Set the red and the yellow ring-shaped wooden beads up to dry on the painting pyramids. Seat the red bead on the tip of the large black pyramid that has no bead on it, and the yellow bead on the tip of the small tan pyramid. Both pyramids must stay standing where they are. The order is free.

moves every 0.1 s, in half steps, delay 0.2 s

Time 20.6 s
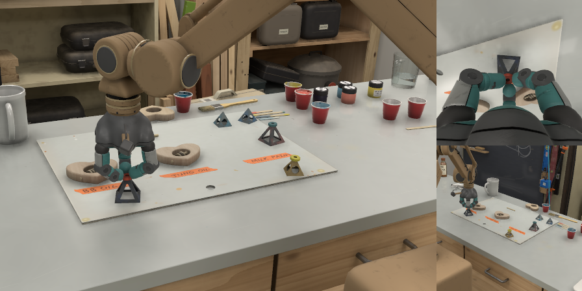C523 R462617480500600500406500533014t500482608i515509611m486508610e537509430

Rt500496501i505503500m495503500
Rt500493501i507504500m492504500
Rm493504501
hold
hold
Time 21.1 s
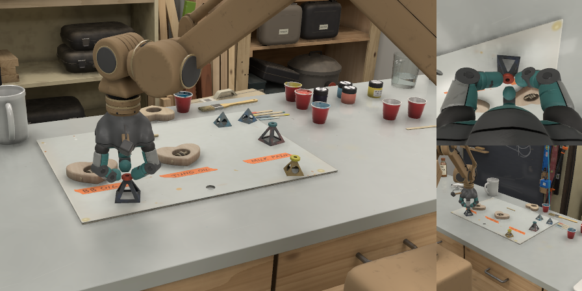C523 R462617480500600500406500533027t500476609i521512609m479512609e537509430

Rt500499500
R500498500
R500492500
R500482500
R501468497
R503454496
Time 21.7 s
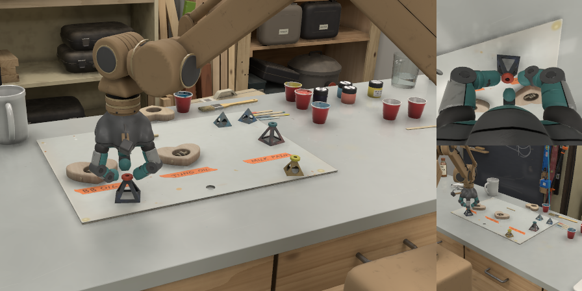C523 R462616480500600500406500533032t500474609i523513609m477513609e538509429

R510440492
R520430487
R535426476
R546432468
R548446467
